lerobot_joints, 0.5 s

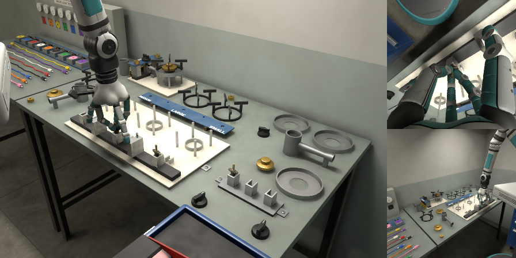R joints -21 34 133 -1 10 -4, 404 129 74, 4 1 -100, 91 42 4, 1, tips 0 -8 146, 90 -30 145, 6 7 147, -5 7 147, -90 -29 145. Torso joints 787. Base. Camera 258 -774 589, 35 78 -51, 91 -41 0
{"j1.pos": -20.5, "j2.pos": 34.1, "j3.pos": 133.4, "j4.pos": -0.7, "j5.pos": 10.2, "j6.pos": -3.7, "grip.pos": 1, "thumb_x.pos": 0.0, "thumb_y.pos": -8.3, "thumb_z.pos": 146.2, "index_x.pos": 90.0, "index_y.pos": -30.1, "index_z.pos": 144.9, "middle_x.pos": 5.9, "middle_y.pos": 7.1, "middle_z.pos": 146.9, "ring_x.pos": -5.3, "ring_y.pos": 6.6, "ring_z.pos": 147.0, "little_x.pos": -89.8, "little_y.pos": -29.2, "little_z.pos": 144.8, "t1.pos": 787.1, "forward.pos": 0.0, "left.pos": 0.0, "turn_left.pos": 0.0}

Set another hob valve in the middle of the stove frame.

{"j1.pos": -20.5, "j2.pos": 34.2, "j3.pos": 133.4, "j4.pos": -0.7, "j5.pos": 10.1, "j6.pos": -3.8, "grip.pos": 5, "thumb_x.pos": 0.0, "thumb_y.pos": -12.8, "thumb_z.pos": 145.5, "index_x.pos": 89.2, "index_y.pos": -29.5, "index_z.pos": 145.5, "middle_x.pos": 8.6, "middle_y.pos": 10.6, "middle_z.pos": 146.4, "ring_x.pos": -8.6, "ring_y.pos": 10.0, "ring_z.pos": 146.6, "little_x.pos": -89.2, "little_y.pos": -28.8, "little_z.pos": 145.1, "t1.pos": 787.0, "forward.pos": 0.0, "left.pos": 0.2, "turn_left.pos": 0.0}
